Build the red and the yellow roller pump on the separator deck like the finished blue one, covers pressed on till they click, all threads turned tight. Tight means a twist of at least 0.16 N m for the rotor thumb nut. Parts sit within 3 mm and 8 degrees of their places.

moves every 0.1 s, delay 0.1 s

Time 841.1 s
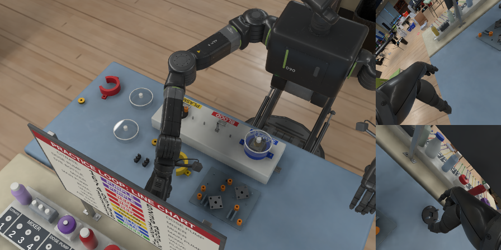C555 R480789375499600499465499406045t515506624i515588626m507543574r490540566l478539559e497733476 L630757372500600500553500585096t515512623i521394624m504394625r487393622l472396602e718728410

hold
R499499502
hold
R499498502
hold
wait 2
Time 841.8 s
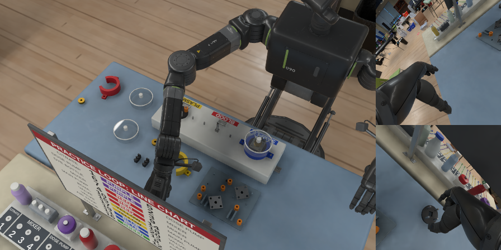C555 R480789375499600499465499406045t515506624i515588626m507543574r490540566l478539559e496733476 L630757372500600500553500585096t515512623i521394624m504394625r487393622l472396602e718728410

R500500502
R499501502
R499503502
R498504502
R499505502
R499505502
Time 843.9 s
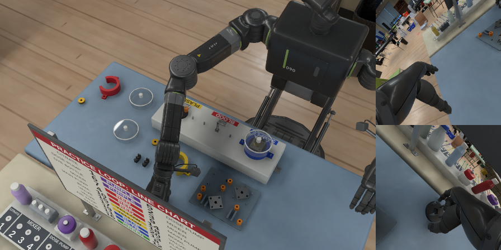C555 R479798375499600499465499406045t515505624i515588626m507543574r490540566l478539559e497738476 L630757372500600500553500585096t515512623i521394624m504394625r487393622l472396602e718728410

hold
hold
R500499502
hold
Rt500502500i500499500
Rt500504500i500497500
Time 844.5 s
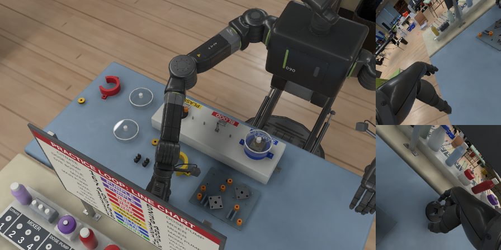C555 R479798376499600499465499406045t515506624i515588626m507543574r490540566l478539559e497738476 L630757372500600500553500585096t515512623i521394624m504394625r487393622l472396602e718728410

hold
R500500501t500504500i500497500
Rt500504500i500497500
Ri500497500
Rt500504500i500496500
Rt500504500i500496500
Rt500504500i500496500
Rt500501500i500500499
Rt500505500i500496499m500500499r500500499l501500499
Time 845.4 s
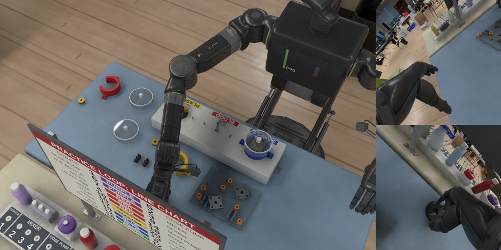C555 R479798376500600499465499406037t515510624i515581626m507543574r490540566l478539559e497738476 L630757372500600500553500585096t515512623i521394624m504394625r487393622l472396602e718728410

Rt500507500i500495500m500500497r500500497l501500497
Rt500508500i500493500
Rm500500497r500500497
Rm500500497r500500497l501500498
Rm500500497l501501498
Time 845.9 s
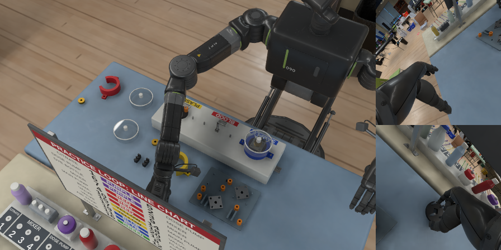C555 R479798376500600499465499406036t515511625i515580626m507543571r490540563l479539556e497738476 L630757372500600500553500585096t515512623i521394624m504394625r487393622l472396602e718728410

Rm500500497r500500497l500501498
hold
R500498501m500500497r500501498l500501498
R500495501
R501490504499498500500
R505483510499496500500t500508499m500501500r499501499
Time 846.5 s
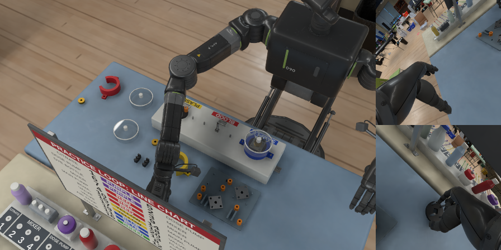C555 R479798376500600499465499406036t515511625i515580626m507544566r490541559l479541553e497737476 L630757372500600500553500585096t515512623i521394624m504394625r487393622l472396602e718728410

R512480520500492500500
R521480532500487500500
R527482542500482500500
R530481547500480500500e479491546
R532480549500479499500e483489543
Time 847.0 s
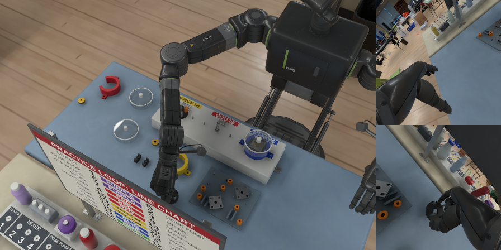C555 R487789387499600498482498402036t515512624i515581625m507544566r490542558l479541553e488734490 L630757372500600500553500585096t515512623i521394624m504394625r487393622l472396602e718728410

R534479550500478499500
R534480550501478499500
R534480550501478499500
R533480549501478499500
R533479549501478499500e496492535
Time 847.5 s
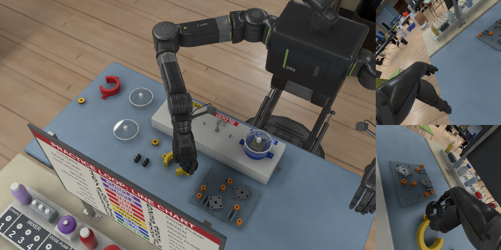C555 R504779412500600498519498402036t515512624i515581625m507544566r490542558l479541553e482730513 L630757372500600500553500585096t515512623i521394624m504394625r487393622l472396602e718727410

R533479549501478499500e498492533
R533480549501478500500e499494532
R532484548500479500500e501496529
R530491545501480499500e502498524
R524499536501484499500
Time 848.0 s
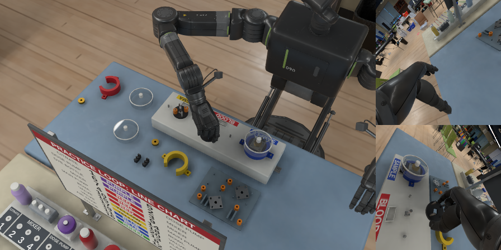C555 R521770437500600498554498416036t515512624i515581625m507544566r490542558l479541553e481727530 L630757372500600500553500585096t515512623i521394624m504394625r487393622l472396602e718728410

R516506524501489499500
R509508513501494499500
R504504505
hold
hold
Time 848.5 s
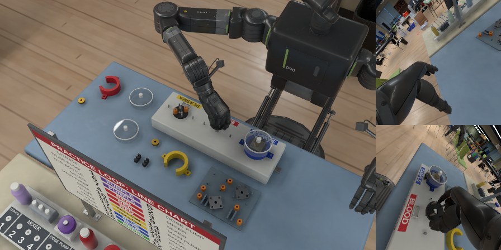C555 R528772448501600499568499427036t515512624i515581625m507544566r490542558l479541553e481727536 L630757372500600500553500585096t515512623i521394624m504394625r487393622l472396602e718728410

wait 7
R501499500
hold
hold
hold
R499502501501499499500
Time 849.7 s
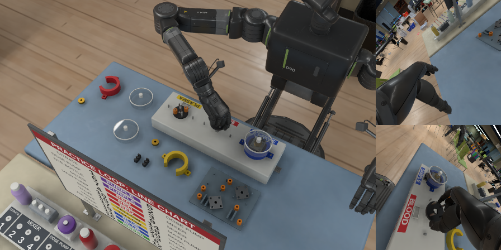C555 R529772448501600499568499427036t515512624i515581625m507544566r490542558l479541553e481727536 L630757372500600500553500585096t515512623i521394624m504394625r487393622l472396602e718728410

R499505502503498498500
R499511502
R500516501
R500518501
R500516501
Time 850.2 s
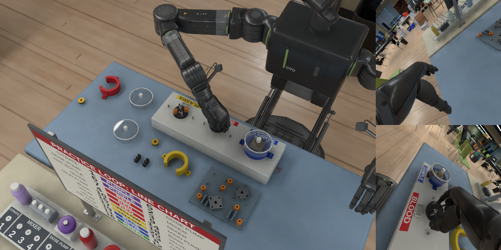C555 R528777448503600502569499428036t515512624i515581625m507544566r490542558l479541553e481729535 L630757372500600500553500585096t515512623i521394624m504394625r487393622l472396602e718728410

R500509501
hold
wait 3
R501500501
R501501501
R500503501
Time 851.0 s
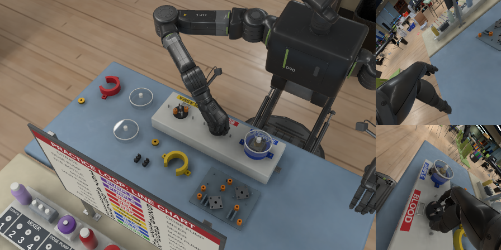C555 R528781448503600502569499428036t515512624i515581625m507544566r490542558l479541553e481731535 L630757372500600500553500585096t515512623i521394624m504394625r487393622l472396602e718728410

R500504500
R500504500
R500503500
R500502501
hold
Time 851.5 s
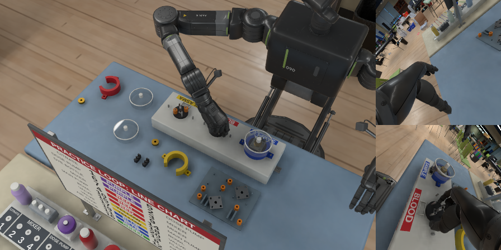C555 R528783448503600502569499428036t515511624i515580625m507544566r490542558l479541553e481731535 L630757372500600500553500585096t515512623i521394624m504394625r487393622l472396602e718728410

R500499501
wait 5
Rt500503500i501496500
R500499500500499500500t499500500i500499500
Rt500499500i500501500
Rt500499500i500502500
Rt500498500i500503500
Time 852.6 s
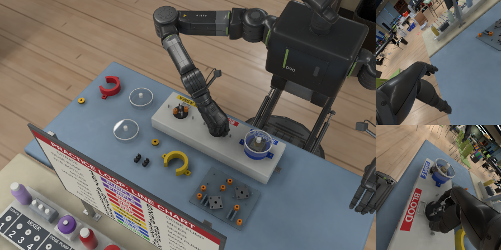C555 R528783448503600502570499428039t515510624i515582626m507544566r490542558l479541553e481731535 L630757372500600500553500585096t515512623i521394624m504394625r487393622l472396602e718728410

Rt500497500i500503500
Rt500497500i500503500
Rm500499504r500500502l500499502
R501496501m500499505l500499504
R501490501t500501500i500501500m500500506r501497504l500499503
R500489501t500501500m500500505r501498504
R500494501l500500502
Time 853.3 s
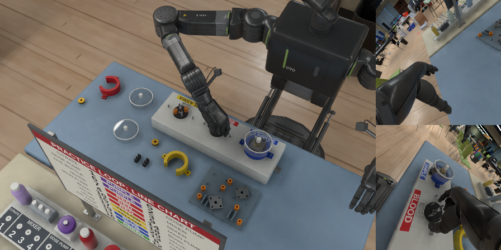C555 R528781448503600502570499428043t515507624i515586626m507544571r490540562l478540556e481731535 L630757372500600500553500585096t515512623i521394624m504394625r487393622l472396602e718728410

Rr500500502
Rr499500502
R500499501r499501502l501499502
R500497500500501500500t500503500i500498500
R501488495500504500500t500508500i500492500r500501501
R503479486500507500500t500512500i500489500
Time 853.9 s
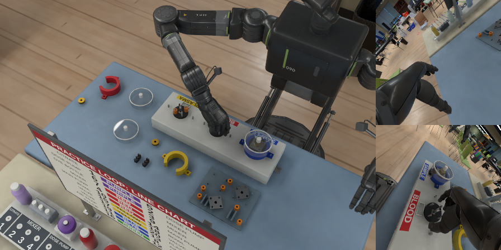C555 R528780448503600502569499428042t515508624i515586626m507543574r490540566l479539559e481731535 L630757372500600500553500585096t515512623i521394624m504394625r487393622l472396602e718728410

R506471473499513501500t500511500i500489500
R509472461499519501500t500509500i500488500
R511489451500524501500t500508500i500494500
R512509445500528501500t501500500
R512521442499529502500t501503500i501494499m500500499r500500499e509502441
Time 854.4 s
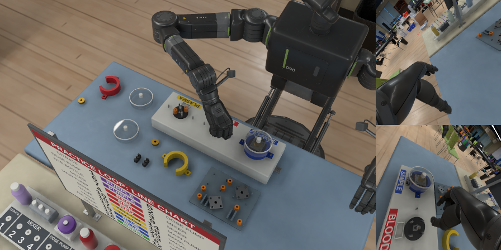C555 R531770432502600501548500412019t515523624i515570626m507543574r490540566l479539559e481727520 L630757372500600500553500585096t515512623i521394624m504394625r487393622l472396602e718728410

R512525442499529502500t500501500i500497500m500500501r500501500e513505440
R510529450499525502500t499501500i500498500m500500501r500500501
R509533461499521501500t500506499i501495499m500500499r500500499l500501499
R505530475498514501500t500501500i500499500m499500500r500499500l500501500
R503525486499508501500t500504499i500496499m500500499r500500499
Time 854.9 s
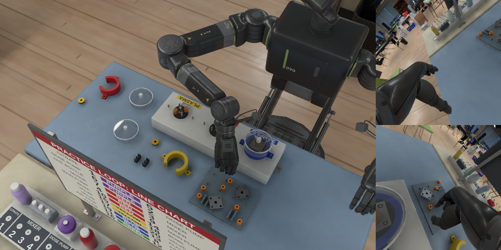C555 R537783405501600501504501400015t515525624i515566625m507543574r490540566l479539559e487731492 L630757372500600500553500585096t515512623i521394624m504394625r487393622l472396602e718728410

R500515496t500500501i499503500m500500501r500500501l500500501
hold
hold
hold
hold
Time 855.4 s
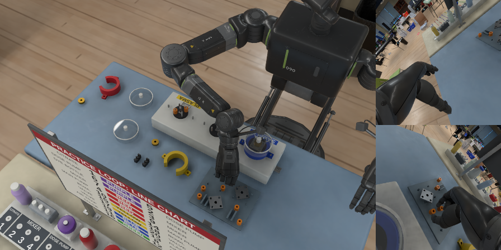C555 R538790401500600500497500400013t515527625i515566625m507543574r490540566l479539560e490736488 L630757372500600500553500585096t515512623i521394624m504394625r487393622l472396602e718728410

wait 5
R499498501
hold
hold
hold
R500505500
R501511499
R501514500
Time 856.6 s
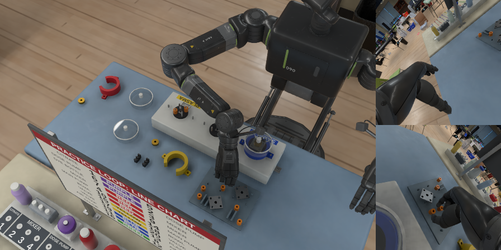C555 R537791401500600500497500400013t515527625i515566625m507543574r490540566l479539560e490736488 L630757372500600500553500585096t515512623i521394624m504394625r487393622l472396602e718728410

R500511500
R500506501
hold
hold
hold
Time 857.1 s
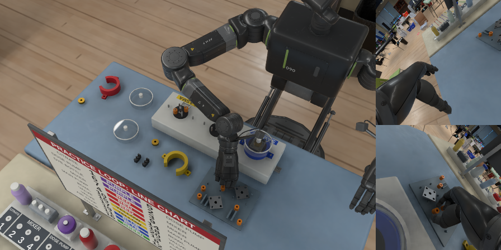C555 R538795400500600500497500400013t515527625i515566625m507543574r490540566l479539560e490739488 L630757372500600500553500585096t515512623i521394624m504394625r487393622l472396602e718728410

Rt500505499i500499500
Rt500507499i500497500
hold
Rt500504500i500497500
Rt500503500i501496500
Rt500503500
Rt499500500i500499500
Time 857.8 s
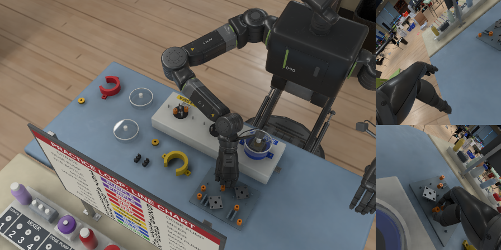C555 R538795400500600500497500400004t515534624i515563625m507543574r490540566l479539560e490739488 L630757372500600500553500585096t515512623i521394624m504394625r487393622l472396602e718728410

Rt500504499i500496499m500500499r500500498l500500499
Rt501506498i501494498m500500497r500500497l501500497
Rt501508498i501493498
Rm500500497r500500497
Rm500500497r500500497l500500498
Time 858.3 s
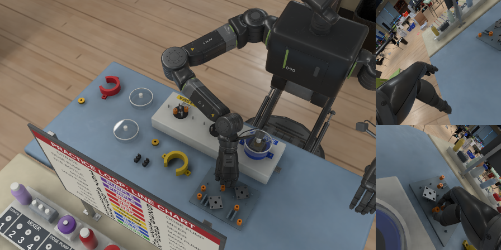C555 R538795400500600500497500400003t515535624i516562625m507544572r490540564l479539557e490739488 L630757372500600500553500585096t515512623i521394624m504394625r487393622l472396602e718728410

Rm500500497l500500498
Rm500500497r500500497l500500498
R499493503m500500497l500501498
R498482506e496488504
R495471515499498500500m500500497r500501498l500501498e491482514
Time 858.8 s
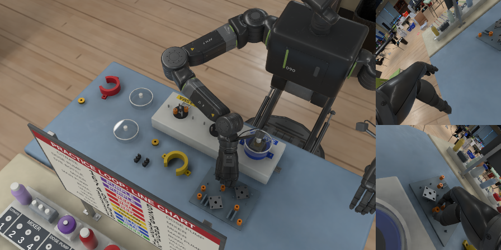C555 R538795401500600500497500400002t515536624i516562625m507544567r490540560l479540554e490739488 L630757372500600500553500585096t515512623i521394624m504394625r487393622l472396602e718728410

R491464528499495500500e486479527
R487463541500493500500
R485465550501493500500t502506498m500501499r499501499
R483469556501492500500
R482474559500491500500
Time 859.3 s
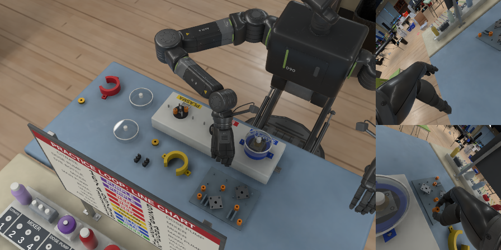C555 R533778416500600499505500400002t515536624i516562625m507544564r490541558l478541552e483729504 L630757372500600500553500585096t515512623i521394624m504394625r487393622l472396602e718728410

R483481558500490499500
R484489555501491499500
R487498545501493500500
R491506530501495500500
R495508516
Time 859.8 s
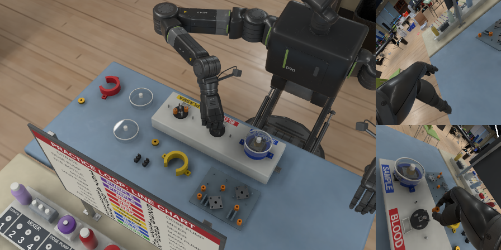C555 R525771443500600499520499402003t516535624i516562625m507545564r490541558l478541552e481726536 L630757372500600500553500585096t515512623i521394624m504394625r487393622l472396602e718728410

R498505507
hold
hold
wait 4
R500500501
R498502501
